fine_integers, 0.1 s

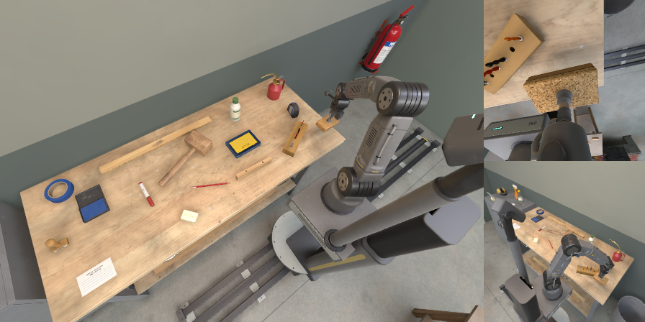R 374 -231 130, 0 0 -100, 0 -100 0, 0. Base. Camera 44 606 992, 38 -33 -86, -57 -82 6
37426,-23075,13011,-31377,-3,-11,0,0,0,0

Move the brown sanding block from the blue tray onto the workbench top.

36127,-25824,9611,-31416,0,-1,0,-2,-1,0
